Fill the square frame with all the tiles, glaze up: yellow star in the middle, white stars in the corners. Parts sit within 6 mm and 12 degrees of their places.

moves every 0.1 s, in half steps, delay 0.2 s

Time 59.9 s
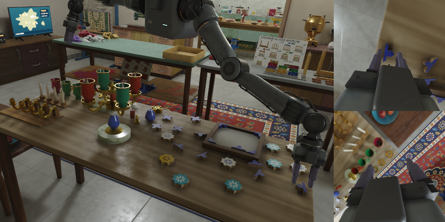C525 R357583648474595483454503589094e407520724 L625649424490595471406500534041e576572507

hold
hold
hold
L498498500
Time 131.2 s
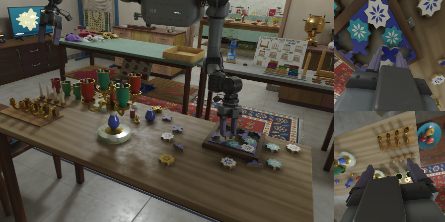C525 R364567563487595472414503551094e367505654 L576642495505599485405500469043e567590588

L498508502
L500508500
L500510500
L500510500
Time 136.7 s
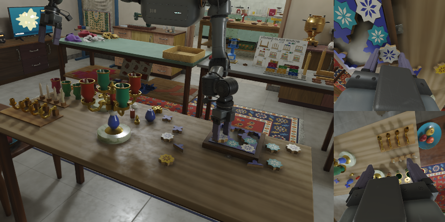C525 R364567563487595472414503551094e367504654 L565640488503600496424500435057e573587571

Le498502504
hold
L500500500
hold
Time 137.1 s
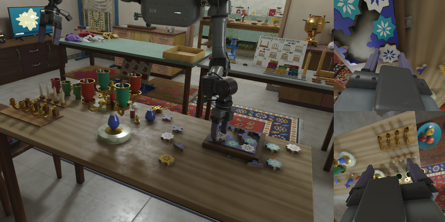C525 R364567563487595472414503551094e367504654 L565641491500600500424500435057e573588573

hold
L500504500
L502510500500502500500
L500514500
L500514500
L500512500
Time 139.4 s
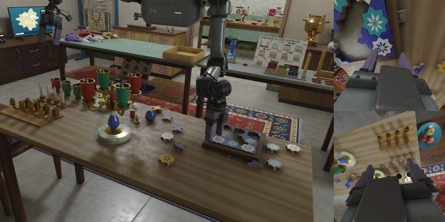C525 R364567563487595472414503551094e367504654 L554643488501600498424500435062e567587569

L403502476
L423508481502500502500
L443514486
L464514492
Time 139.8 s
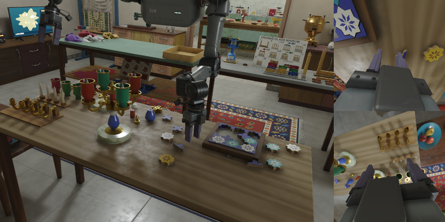C525 R364567563486595472414503551094e367504654 L531643483501600500425500434042e554584560

L480512497e468492495
L494508498
hold
hold
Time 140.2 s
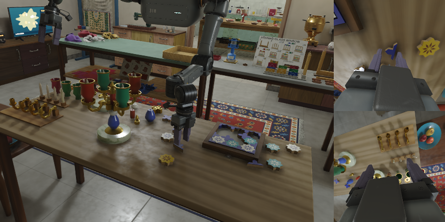C525 R364567563487595472414503551094e367504654 L524646481500600500425500434042e547583559

hold
L500510500
L500518500
L498518500
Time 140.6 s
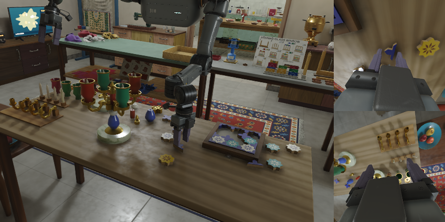C525 R364567563487595472414503551094e367504654 L524647481500600500425500434042e546582559

L500516500500500500484
hold
hold
hold
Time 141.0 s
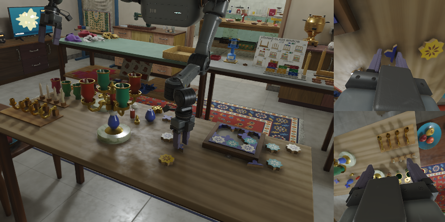C525 R364567563487595472414503551094e367504654 L524650481500600500425500434042e544582560

hold
hold
hold
L500490500500500500496
L502478500
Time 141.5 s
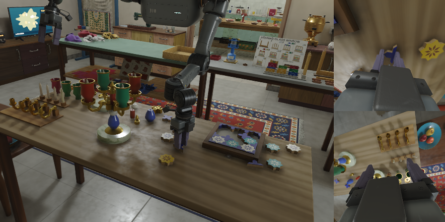C525 R364567563487595472414503551094e367504654 L524650481500600500425500434029e544582560

L510460504496504498500
L523448511494512496500
L545460528494530494500
L566478545494550494500
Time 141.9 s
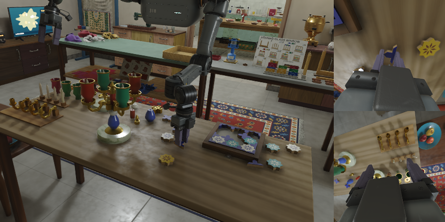C525 R364567563487595472414503551094e367504654 L525644481501600498423499436029e554584559

L576492555498560494500
L579500557500562496500
L580500553502562496500
L580500555504562496500
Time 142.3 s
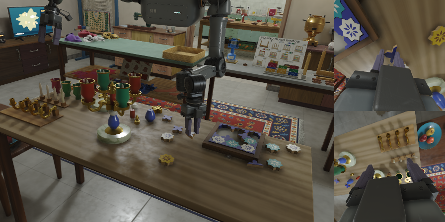C525 R364567563487595472414503551094e367504654 L540639491503600493405501469029e572588573

L578502555504562496500
L572502553506558498500
L564502547506552500500
L558502540506544500500
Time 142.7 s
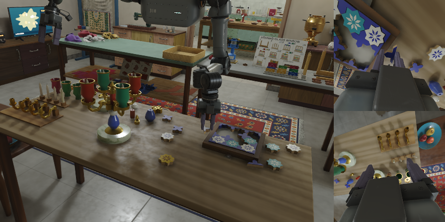C525 R364567563487595472414503551094e367504654 L557639503503600494401503516029e578589591

L548506534506530502500
L537510528506516502500
L525510521504506502500
L517508511
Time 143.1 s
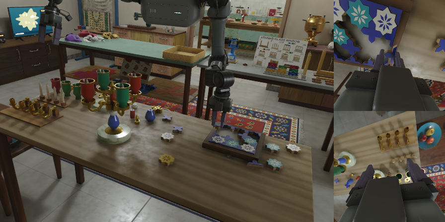C525 R364567563487595472414503551094e367504654 L569640512500600498410501544029e575588600

hold
hold
hold
hold
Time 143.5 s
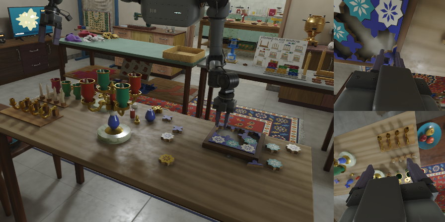C525 R364567563487595472414503551094e367504654 L572642514500600500411500545029e573588601

L500506500
L500512500
L498516500
L498518500
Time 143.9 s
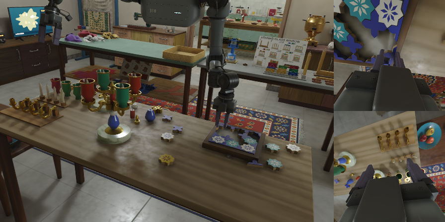C525 R364567563487595472414503551094e367504654 L572643514500600500411500545029e572588601

L500516500
L500512500
L500508500
L500506500500500500510
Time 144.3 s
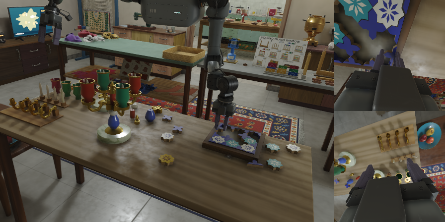C525 R364567563487595472414503551094e367504654 L572646514500600500411500545029e569589601

L500502500500500500505
hold
hold
hold
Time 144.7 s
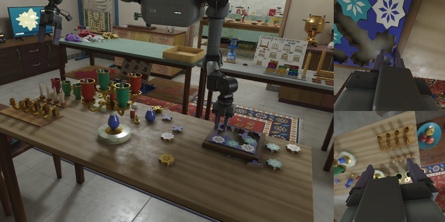C525 R364567563487595472414503551094e367504654 L572647514500600500411500545029e569589601

hold
hold
hold
L498490500
L492480504
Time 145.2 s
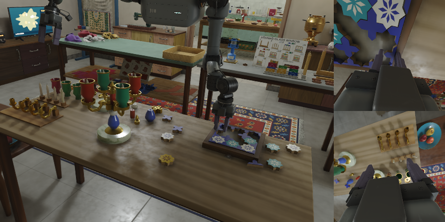C525 R364567563487595472414503551094e367504654 L572647514500600500411500545034e569589601

L471478515500498500500e532496509
L441484531500496500520
L414494546500494500500
L394498557500490500500
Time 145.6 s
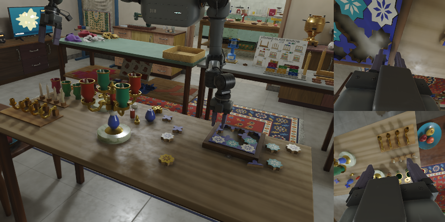C525 R364567563487595472414503551094e367504654 L565643518500600499410500544034e575588604

L386500559500488500500
L386500557502488500500
L384500557502488502500
L388500557500490502500
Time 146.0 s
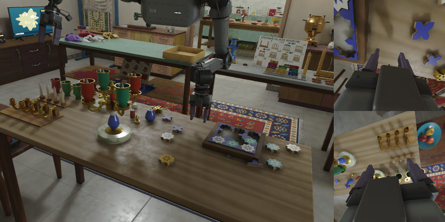C525 R364567563487595472414503551094e367504654 L541643531501600500407501536054e586586603

L400500552500490502500
L414502544500492502500e488508448
L429508531500494502500e476508463
L447512522e471508485
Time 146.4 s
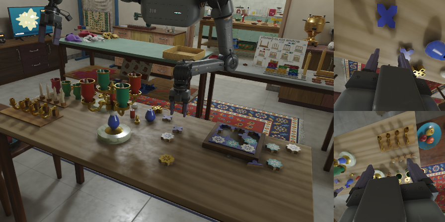C525 R364567563487595472414503551094e367504654 L519643543500600500404500529054e588586591

L467514517e476506501
L482512509e482504507
L492508502e490502508
L498502500e498500504
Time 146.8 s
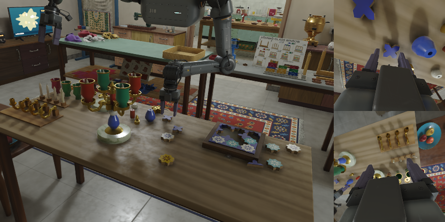C525 R364567563487595472414503551094e367505654 L511646546500600500404500528054e583588589

L500500500e500500502
hold
L500502500
L500510500
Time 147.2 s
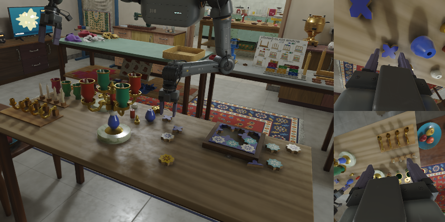C525 R364567563487595472414503551094e367505654 L511646546500600500404500528054e583588590

L500518500
L500518500
L500514500500500500485
L500508500
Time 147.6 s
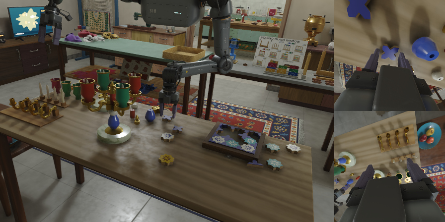C525 R364567563487595472414503551094e367505654 L511650547500600500404500528054e580588594

hold
hold
hold
hold
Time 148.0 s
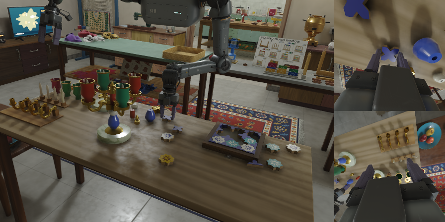C525 R364567563487595472414503551094e367505654 L511651547500600500404500528043e580588595

L500498500
L500488498500500500495
L502474496
L516454491498498500500
L535444482496494500500
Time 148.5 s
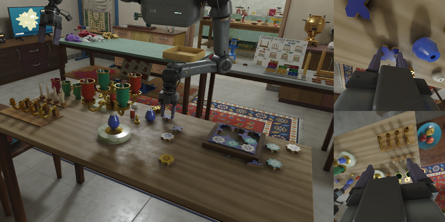C525 R364567563487595472414503551094e367505654 L511648546500600500404500528043e582588592

L570460463496484500500
L598482448498476500500
L612496443498470498500
L617500439496468498500
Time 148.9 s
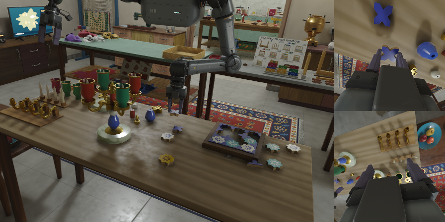C525 R364567563487595472414503551094e367505654 L525639539499600497401500517043e592585590

L619502435496468496500
L621502437496468494500
L621502439498468496500e478506507
L618502441500470496500e474508491
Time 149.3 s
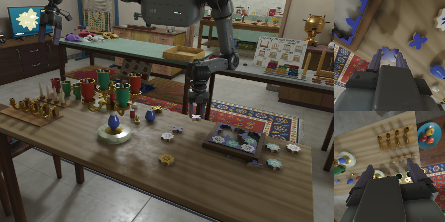C525 R364567563487595472414503551094e367505654 L551639525502600495400502493043e590585600

L604502447500472496500e477508479
L590502454500476498500e481508473
L572506463502484502500
L555510474506492504500
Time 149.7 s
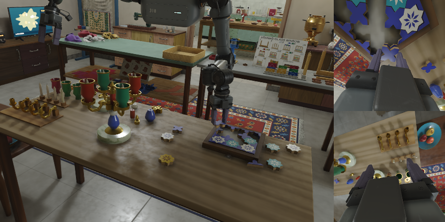C525 R364567563487595472414503551094e367504654 L574639513504600495404503472043e584587596

L535510482506498504500
L520508491504500506500
L506506498
hold
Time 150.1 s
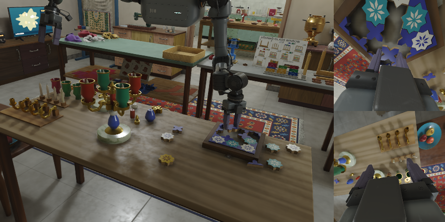C525 R364567563487595472414503551094e367504654 L583641509500600499405500469043e579588591

hold
L502500500
hold
L498506502
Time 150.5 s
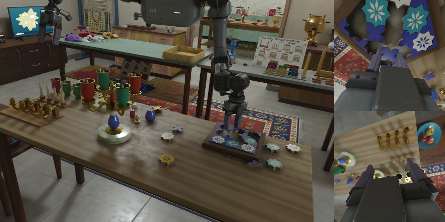C525 R364567563487595472414503551094e367504654 L583642509500600500405500469043e579589591

L498512502
L498516500
L500518500
L500518500
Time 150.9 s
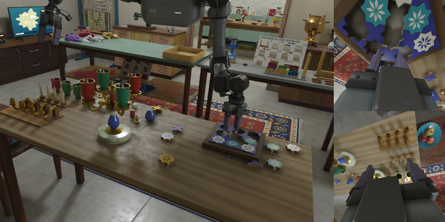C525 R364567563487595472414503551094e367504654 L583644509500600500405500469043e576589591

L500514500
L500508500
L502504500502500500510
L500502500502500500504
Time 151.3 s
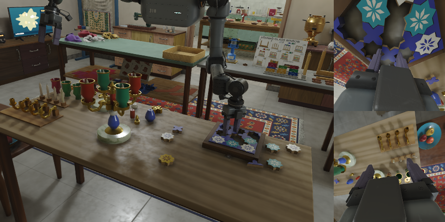C525 R364567563487595472414503551094e367504654 L583647509500600500405500469043e571589591

hold
hold
hold
hold
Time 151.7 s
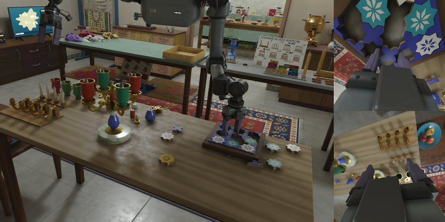C525 R364567563487595472414503551094e367504654 L583647509500600500405500469047e572589590

hold
hold
L500490500
L494478498
L470478495498504498500
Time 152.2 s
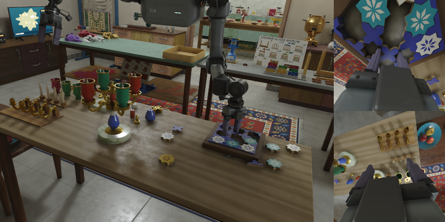C525 R364567563487595472414503551094e367504654 L582647509500600500405500469047e573589591

L440484491496508496521
L411492488496514498500
L399496486498520498500
L393498485498524500500
